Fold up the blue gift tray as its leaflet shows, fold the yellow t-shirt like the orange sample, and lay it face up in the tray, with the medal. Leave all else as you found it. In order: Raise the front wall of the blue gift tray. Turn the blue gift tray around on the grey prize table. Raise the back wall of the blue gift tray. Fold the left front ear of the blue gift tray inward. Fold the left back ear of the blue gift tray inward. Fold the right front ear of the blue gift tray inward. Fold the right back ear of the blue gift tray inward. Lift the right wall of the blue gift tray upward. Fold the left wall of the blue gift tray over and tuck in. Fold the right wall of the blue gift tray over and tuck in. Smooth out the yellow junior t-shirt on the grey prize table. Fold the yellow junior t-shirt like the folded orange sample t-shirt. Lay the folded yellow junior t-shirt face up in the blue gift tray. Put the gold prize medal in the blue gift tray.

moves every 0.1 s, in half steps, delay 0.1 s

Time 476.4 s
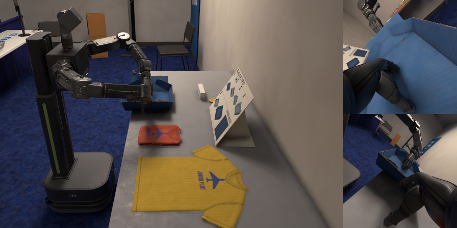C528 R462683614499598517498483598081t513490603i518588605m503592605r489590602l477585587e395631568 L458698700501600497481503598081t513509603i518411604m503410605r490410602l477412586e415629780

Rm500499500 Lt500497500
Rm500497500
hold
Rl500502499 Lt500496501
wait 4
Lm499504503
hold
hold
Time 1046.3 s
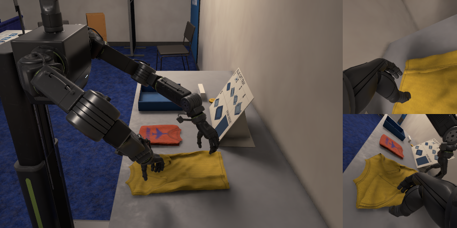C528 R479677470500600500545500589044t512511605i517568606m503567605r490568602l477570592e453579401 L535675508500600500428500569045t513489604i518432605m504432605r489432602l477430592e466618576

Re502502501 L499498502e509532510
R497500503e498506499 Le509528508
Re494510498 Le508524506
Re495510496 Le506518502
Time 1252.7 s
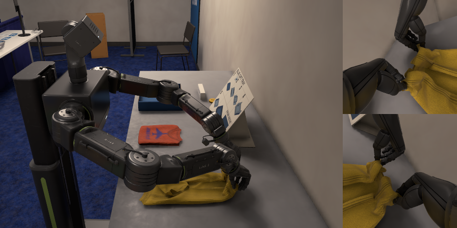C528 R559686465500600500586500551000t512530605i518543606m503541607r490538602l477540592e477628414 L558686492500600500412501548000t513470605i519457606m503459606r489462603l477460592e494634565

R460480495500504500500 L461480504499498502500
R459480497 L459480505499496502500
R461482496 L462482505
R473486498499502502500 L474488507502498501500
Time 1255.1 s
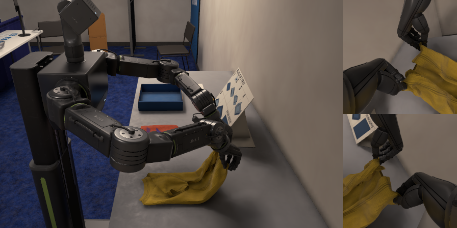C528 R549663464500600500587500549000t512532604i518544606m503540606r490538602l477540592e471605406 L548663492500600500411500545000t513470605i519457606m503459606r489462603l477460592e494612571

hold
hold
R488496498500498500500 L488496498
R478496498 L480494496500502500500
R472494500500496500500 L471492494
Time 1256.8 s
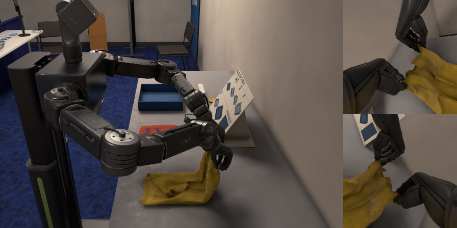C528 R536662464499600500586501551000t512532604i518544606m503540606r490538602l477540592e459605403 L535662491500600500411500546000t513470605i519457606m503459606r489462603l477460592e484612573

B447500501
B451500500
B461500500
B476500500
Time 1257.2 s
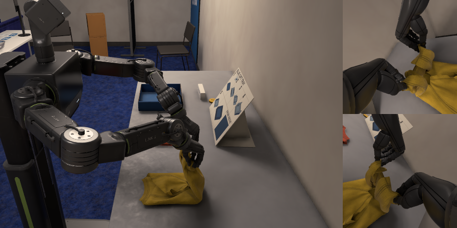C528 R515661465500600500586500551000t512532604i518544606m503540606r490538602l477540592e443605404 L514661492501600500411501546000t513470605i519457606m503459606r489462603l477460592e468612573

hold
hold
hold
hold
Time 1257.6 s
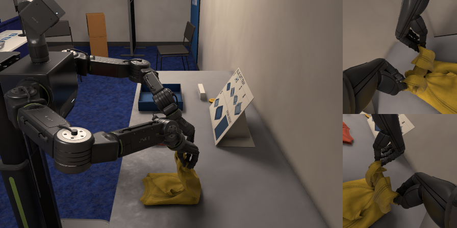C528 R513662465499600500586500551000t512532604i518544606m503540606r490538602l477540592e437605404 L512662492500600500411500546000t513470605i519457606m503459606r489462603l477460592e462612573

hold
hold
hold
hold
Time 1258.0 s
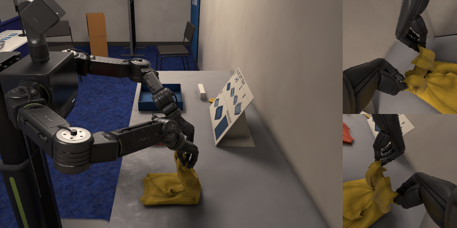C528 R512661465500600500586500551000t512532604i518544606m503540606r490538602l477540592e437605404 L511661492501600500411501546000t513470605i519457606m503459606r489462603l477460592e462612573

hold
hold
hold
R482504500501500496500 L482504500498500496500
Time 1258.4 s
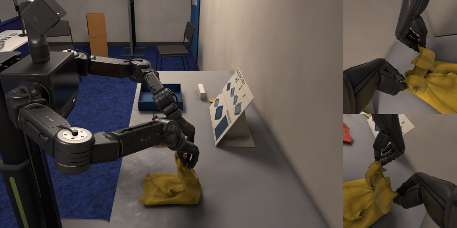C528 R512662465500600500586500551000t512532604i518544606m503540606r490538602l477540592e437605404 L512662492500600500411500546000t513470605i519457606m503459606r489462603l477460592e462612573

R469510500502500494500 L468510497497500495500
R457514498504500493500 L459514497495502493500
R454514496504500493500 L456514497495502493500
R454514496505500491500 L456514497496502492500
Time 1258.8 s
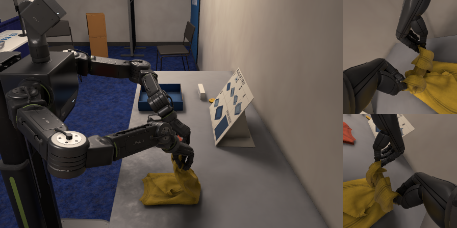C528 R507664465504600502586496551000t512532604i518544606m503540606r490538602l477540592e432607400 L506664491504600498411505546000t513470605i519457606m503459606r489462603l477460592e461615576

R456516497504500493500 L456516497496500492500
R456518497504500493500 L456518497495500493500
R457520498504500493500 L456520497495500493500
R459522497504500493500 L459524497495500493500
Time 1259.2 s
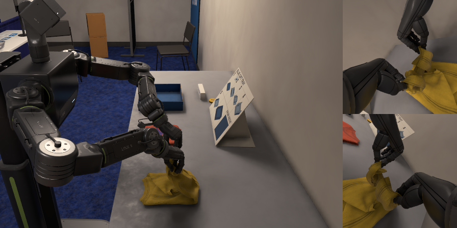C528 R500667464508600504586491550000t512532604i518544606m503540606r490538602l477540592e427608397 L500667490508600496412509546000t513470605i519457606m503459606r489462603l477460592e460617577

R461526496506500492500 L463526498496500492500e494520508
R464530496506500492500 L464530499496500492500
R466530497505500491500 L464530499496500492500
R466532497504500493500 L464532499496500492500
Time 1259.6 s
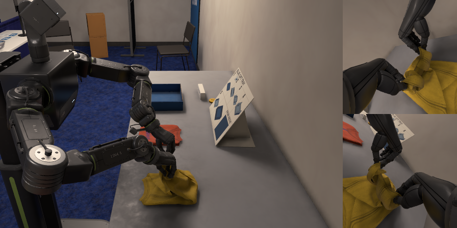C528 R494671463513599508585485550000t512532604i518544606m503540606r490538602l477540592e422611393 L494671489513599493412515546000t513469605i519457606m503459606r489462603l477460592e459621579

R466532497504500493500 L464532499495500493500
R466532497504500493500 L467532499495502493500
R470534499504500493500 L470534499495502493500
R473536498505500494500 L474536500496500492500
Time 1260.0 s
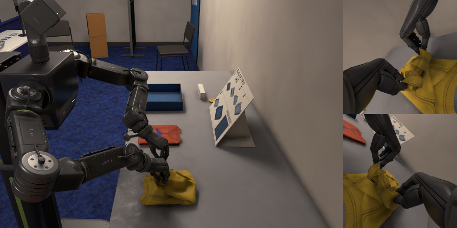C528 R489677463518598510585480549000t512532604i518544606m503540606r490538602l477540592e417615391 L488677489517598491413520546000t513469605i519457606m503459606r489462603l477460592e457627579

R477538499504500495500 L476540501496500492500
R479540501502500494500 L477540502e488528498
R480540499502500494500 L479540501497500495500e488526498
R479542501502500494500 L480540502497500495500e488526498
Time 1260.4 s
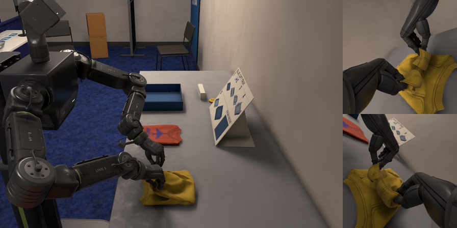C528 R485685462522597512584475549000t512532604i518544606m503540606r490538602l477540592e412620391 L484685488522597489414524545000t513469605i519457606m503459606r489462603l477460592e454634579

R480538499502500494500 L480540502497500495500e486528498
R484526500 L485526503
R492512501
L496502502498500499500
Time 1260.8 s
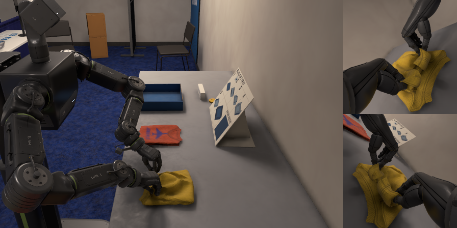C528 R482690462524596513583473548000t512532604i518544606m503540606r490538602l477540592e410623391 L482690488524596487415527545000t513469605i519457606m503459606r489462603l477460592e453637579

L499500502
hold
R499498502501500498500 L499500502500500497500
R504500501506500492500 L503500503496500492500
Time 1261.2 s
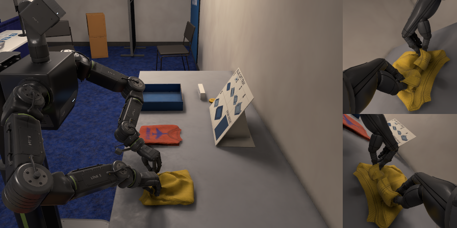C528 R482690462524596513583473548000t512532604i518544606m503540606r490538602l477540592e410624391 L482690488524596487415528545000t513469605i519457606m503459606r489462603l477460592e452638579

R509502502510500485500 L507504504493500484500
R513504500512498479500 L512504505489500478500
R513504500514498477500 L515506504486500476500
R513506500513498475500 L515506504486500476500
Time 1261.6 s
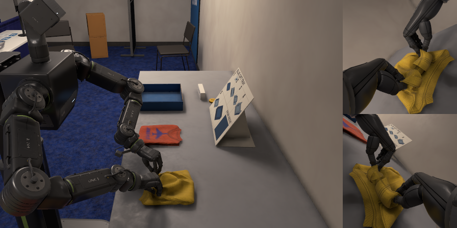C528 R485691462534592520579461546000t512532604i518544606m503540606r490538602l477540592e406628391 L484691488535592482419539543000t513469604i519457606m503459606r489462602l477460592e450641580

R510506500514500477500 L513506503488500477500t505462477
R507504498508500484500 L507504504493500484500
R503502500 L503502503495500491500
hold
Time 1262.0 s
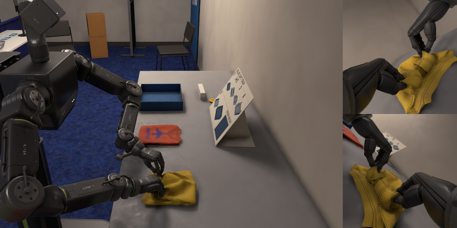C528 R487692462542587526575450544000t512533604i518544606m503540606r490538602l477540592e401635393 L486692488544587477423550541000t513468604i519456606m503460605r489462602l477460592e448644581

hold
hold
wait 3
R496498502499502502500t505533481i497479490m502491494r499503500l499502500 L496498502500500503500t504467481i496522488m501507495r500497500l499498501
R493498502497502503500t502514493i499496497m500506499r499513502l498508501 L493496502502500504500t501487493i499503498m500493499r499488501l497489502
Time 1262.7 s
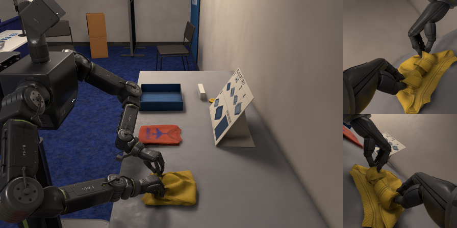C528 R487692462543587526575450544000t512533604i518544606m502540606r490539602l477540592e401636393 L486692488544587477423550540000t513467604i519456606m503461605r490462602l476460592e448644581

R492496501496502505500t500488500i499516500m500523501r499527502l498523501 L493496502503500505500t500512500i500485500m500476502r499477501l499476501e510488498
R490496500495500506500t500477501i499520500m501524501r500522500l500524500 L492496501502500507500t500523501i500479499m501474501r500472501l501475499
R490496500496500507500t501473501i499519498m501517499r501513498 L492496501502500507500t500527501i498479498m501481500r501482499
R489496501496500507500t500485500i500512498m501510498r501508498l501508499 L490496502504500508500t500515501i498487499m501491499l502492498
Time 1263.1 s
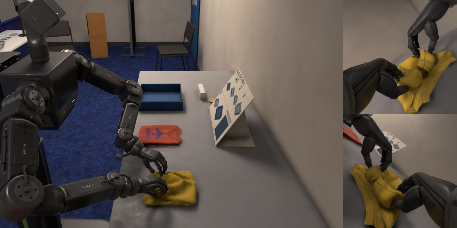C528 R486691462540589523577454544035t513515605i518563606m503563606r489563603l476564593e403633392 L485691488541589478421546541037t513485605i519436606m503435606r489434604l476434592e449643581

R489496504498500506500t500495500i500505499m501505499l501505499 L490496502t500505500i499496500r500498499l501496499
R490496502496500505500t500501500 L489496501503500505500t500499500
R490496502496500505500t500501500i500500501 L490496500503500505500
R490496502496500507500 L490496500505500507500
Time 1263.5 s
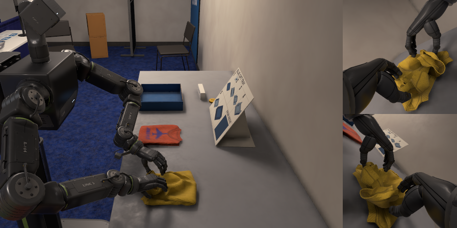C528 R484691462537590522578457545045t513511604i518568605m503568605r489568602l477569592e403631391 L484691488538590480420543542045t513490604i518432606m503432605r489432602l477430591e449642581

R490496502496500507500 L492498501503500505500
R490498502496500507500 L490498502503500505500
R490498502496500505500 L490496502502500507500
R490496502496500505500e510484498 L490496502502500507500
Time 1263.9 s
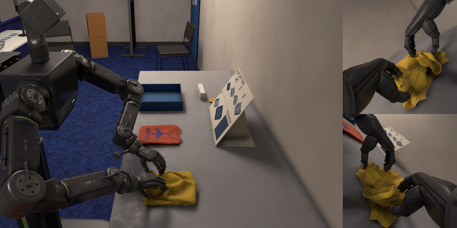C528 R482691462533592520580461546044t513511604i517568606m503568605r489568602l477569592e405628390 L482691488534592482418539543045t513489604i518432606m503432605r489432602l477430591e450641580

L493496502502500504500
hold
hold
hold
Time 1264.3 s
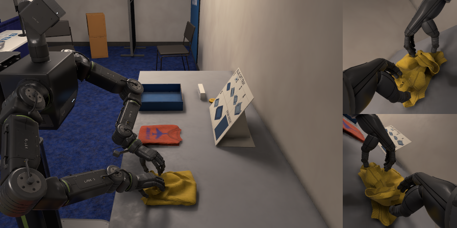C528 R482691462532593519580463546044t513511604i517568606m503568605r489568602l477569592e406627390 L481691488533593483418537543045t513489604i518432606m503432605r489432602l477430591e450641580

hold
R490496502496500507500 L490498500503500505500
R482496503494500513500 L482496500507500514500
R476494501490500518500 L474494500509500518500
R473494501489498519500 L474492500510500519500
R476490501489498519500 L474490500510500519500
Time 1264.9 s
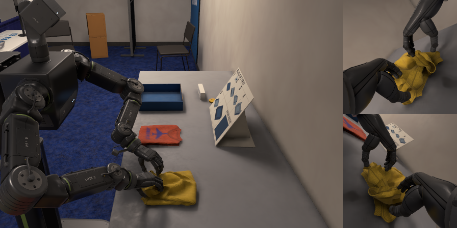C528 R479690462526595516583469547044t513511604i517568606m503568605r489568602l477569592e407624390 L479690488527595486416530544045t513489604i518432606m503432605r489432602l477430591e451640580

R479486503488498521500 L479486501512500520500
R485482503486500523500 L484482500512500523500e519472487
R489476504485500524500 L492476501514500524500e521466484
R492474504485500524500 L494472501512500526500e523462482
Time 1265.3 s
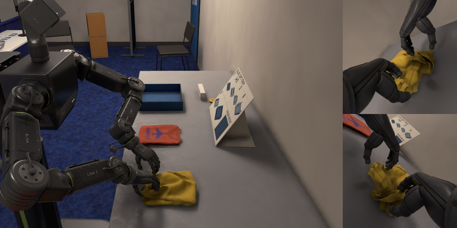C528 R476689462514599509585483549044t513511604i517568606m503568605r489568602l477569592e409620389 L475689488515599492413517546045t513489604i518432606m503432605r489432602l477430591e453637578

R493472505485500524500 L496472499514500524500e523458482
R495480503490498518500 L494480501509500518500e517466486
hold
hold
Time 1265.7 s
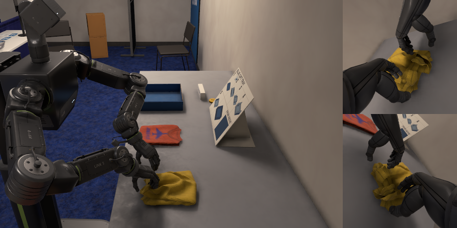C528 R474685462501600501586499550044t513511604i517568606m503568605r489568602l477569592e414616390 L474685488501600500411501546045t513489604i518432606m503432605r489432602l477430591e457630575

hold
hold
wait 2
R503510503498504499500 L502510504
R506522502498506499500 L506522508500498500500
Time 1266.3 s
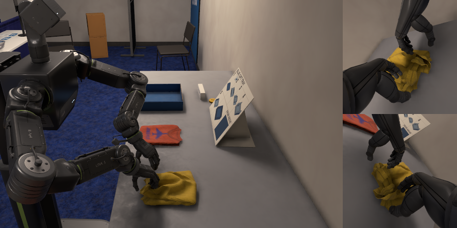C528 R474684461499600500586500551044t513511604i517568606m503568605r489568602l477569592e414616390 L474684488500600500411500546045t513489604i518432606m503432605r489432602l477430591e457629575

R509530502498506499500 L509532510501496498500
R509532502498506499500 L509534510501494498500
R507534501 L505534507
R502534501 L502534504
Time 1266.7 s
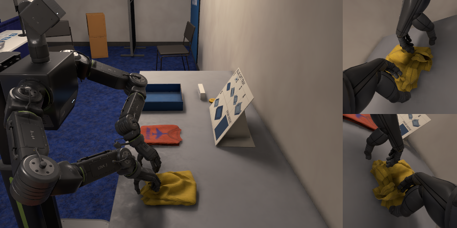C528 R476690461500600499588500547044t513511604i518568606m503568605r489568602l477569592e416619392 L475690489500600501410500544045t513489604i518432606m503432605r489432602l477430591e456633575

R499534502e511512509 L499536502
R499532502 L499534502
R499522502 L499524502
hold
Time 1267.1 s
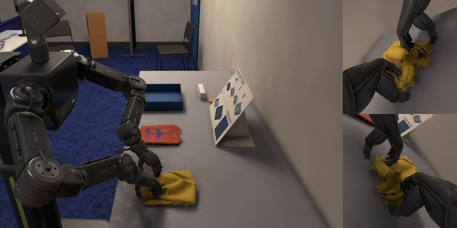C528 R476696461500600499588500547044t513511604i518568606m503568605r489568602l477569592e417621393 L476696489500600501410500544045t513489604i518432606m503432605r489432602l477430591e454636574

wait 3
Li500501500
R499502502i500499499
hold
R499504502
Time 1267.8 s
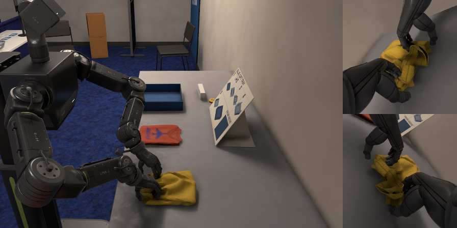C528 R476696461500600499588500547044t513511604i517568605m503568605r489568602l477569592e417621393 L476696489501600500410501544044t513489604i517433605m503432605r489432602l477430591e454636574

Lm500501500
R499504502 L499504504
hold
R499504502
Ri500500501 L497504503m500499500
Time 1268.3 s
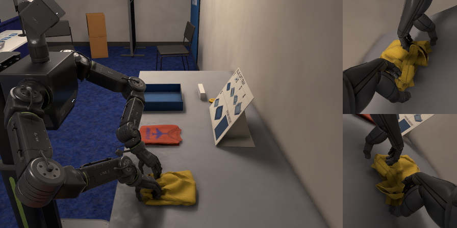C528 R476697461501600499588500547044t513511604i518567605m503567605r489568602l477569592e417622393 L476696489501600500410501544044t513489604i518433605m503433605r489432602l477430591e454636574

R497506500
L497506503
hold
Ri501500500
hold
Rm500501501
hold
Li501501500
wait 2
R496504502501500498500 L497504503498500496500
R496504502505500494500m499501501 L497504503495500491500i500501500
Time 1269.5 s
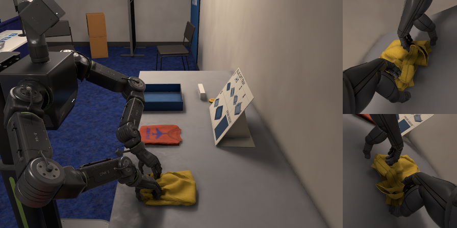C528 R476697461501600500588499547044t513511604i518567605m503568605r489568602l477569592e417622393 L476696489501600500410501544044t513489604i518432605m503432605r489432602l477430591e454636574

R494504501506500489500i500501500 L496504505493500486500
R494504501506500489500 L496504505493500486500
R496504499506500489500m500501501 L496504505492500485500
R497504500506500489500i499500500 L496504505492498485500
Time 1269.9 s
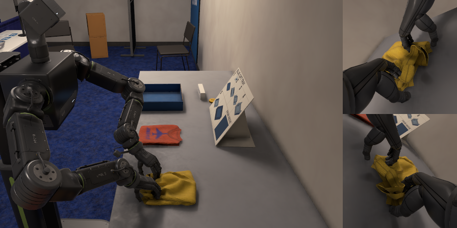C528 R476697461506600503588493547044t513511604i518568605m503568605r489568602l477569592e415623392 L476697489508600496410509544044t513489604i518433605m503432605r489432602l477430591e453638576

R497504500507500488500 L496502505493498484500
R496504502506500489500m501501501 L496502505494500485500i499500500
R497502500504500493500 L497500503496500489500
L497500503497500495500
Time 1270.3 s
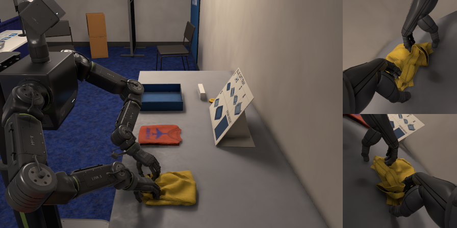C528 R476698461513599507587485546044t513511604i517568605m503567606r489568602l477569592e412624392 L476697490517598492412519543044t513489604i518433605m503432605r489432602l477430591e451641577

L499500502
Ri501499500m500501500
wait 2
R499502502m500501500 L499502502i500500501
R499504502 L500504503
Lt500500501
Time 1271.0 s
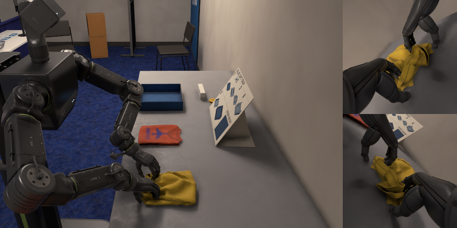C528 R476698461515599508587483546044t513511604i518568605m503568605r489568602l477569592e411625391 L475697490519598491412522542044t513489604i517432606m503432605r489432602l477430591e451641578

R499506502m500501500 L500506503
L502506501
R500508503 Lt499501500
Rt501500501 Li501500499
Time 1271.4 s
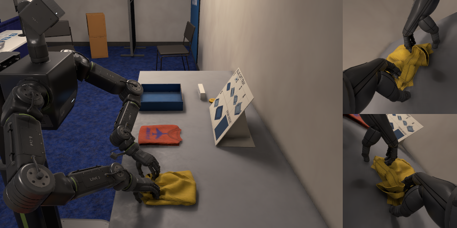C528 R476698461515599508587484546044t512511604i518568605m503568605r489568602l477569592e411625391 L475697490519598491412521542044t513488605i517433606m503432605r489432602l477430591e451641578

Rt501500501i499500500
R500506500 Lt500501500
hold
R500508500501500498500t502500500 Lt500502500
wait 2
Ri501499500 Li499500500
Rt501503500i501497500m500497500r500497500l500498500 Lt500498500i499503500m500503500r500503500l500504500
